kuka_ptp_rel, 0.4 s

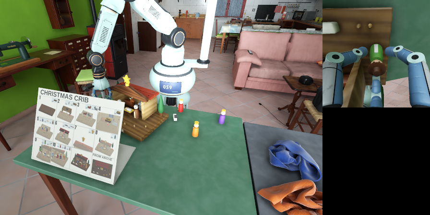R joints 48 43 107 6 28 95, 309 -366 72, -2 -1 -100, -85 -53 2, 40, tips 0 -27 146, 24 14 146, -25 14 147. Torso joints 311. Base. Camera 1088 76 559, -84 -11 -54, -14 99 0

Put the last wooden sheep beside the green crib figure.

PTP_REL {A1 0.24, A2 -7.72, A3 0.53, A4 -2.07, A5 7.49, A6 0.31}
GRIP(42.7)
SET_thumb({thumb_x 0.0, thumb_y -1.9, thumb_z 0.0})
SET_index({index_x 0.8, index_y 0.9, index_z 0.3})
